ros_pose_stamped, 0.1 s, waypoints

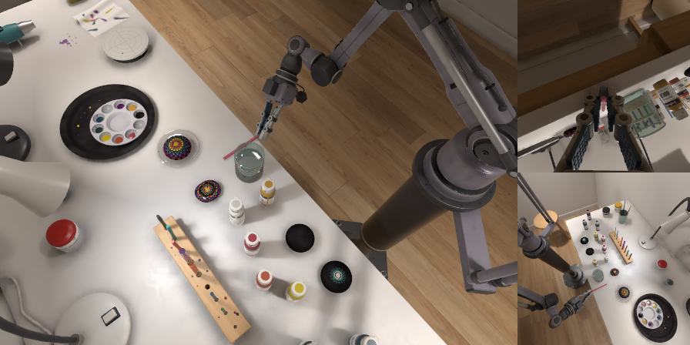R 422 -142 5, 29 72 -63, -64 64 43, 7. Camera 399 363 762, 2 -45 -89, -99 -11 3
pose: {position: {x: 0.4219, y: -0.1422, z: 0.0050}, orientation: {x: -0.264, y: 0.864, z: 0.333, w: 0.269}}
gripper: {position: 0.0072}

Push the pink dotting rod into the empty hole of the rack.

pose: {position: {x: 0.4223, y: -0.1425, z: 0.0052}, orientation: {x: -0.259, y: 0.867, z: 0.331, w: 0.268}}
gripper: {position: 0.0000}
